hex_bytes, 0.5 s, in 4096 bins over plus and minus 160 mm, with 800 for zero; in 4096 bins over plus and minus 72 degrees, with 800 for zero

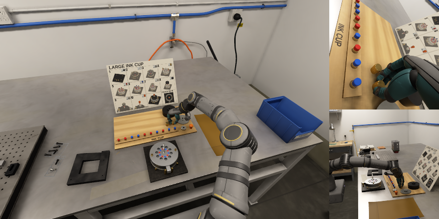R 50 631 630, 0 100 0, -90 0 43, 12, tips 13 27 104, 20 50 105, 5 52 105. Base. Camera 660, 0 65 76, 100 0 0

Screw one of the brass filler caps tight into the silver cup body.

8167F776D8007FF7F0FFF7FE82A7EB8078038087F67F07F4800800800
